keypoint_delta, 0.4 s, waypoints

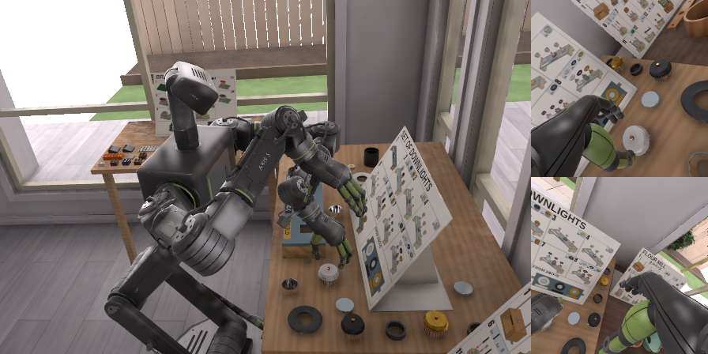R 103 584 820, -1 100 0, 96 1 -28, 96, tips 15 -12 123, 21 106 124, 4 106 125, -13 107 122, -28 104 102. L 107 848 928, 1 100 1, -88 1 47, 56, tips 15 -12 124, 24 -82 125, 6 -82 125, -10 -40 66, -21 -39 60. Base. Camera 1752, -4 52 85, 100 8 0

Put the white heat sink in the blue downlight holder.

R500500500t500500500i500500500m500500500r500500500l500500500 L497535500510500495490500506t500494500i500505500m500505500r500500500l500500501 B500500500
